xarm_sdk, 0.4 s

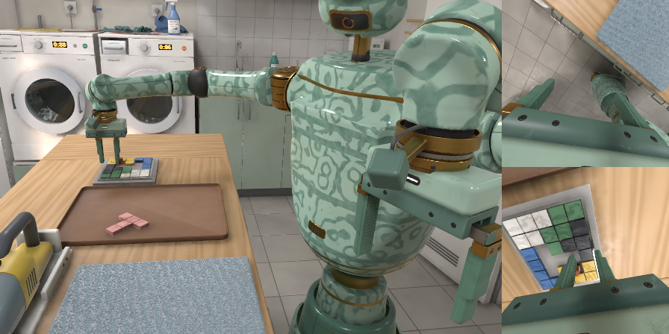R 493 -580 47, 0 -1 -100, 93 -37 0, 34. L 400 405 233, 0 0 -100, 0 -100 0, 110. Base. Camera 715 606 469, -49 -80 -36, -86 51 3
right.set_servo_cartesian([492.7, -580.3, 46.6, -179.9, 0.4, 68.3])
right.set_gripper_position(265)
left.set_servo_cartesian([400.3, 405.4, 232.8, -180.0, 0.1, 0.0])
left.set_gripper_position(850)
base.move(0.0, 0.0, 0.0)

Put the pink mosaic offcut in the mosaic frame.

right.set_servo_cartesian([504.7, -497.8, 62.5, -180.0, 0.4, 58.1])
right.set_gripper_position(306)
left.set_servo_cartesian([400.3, 405.7, 232.7, -180.0, 0.0, 0.0])
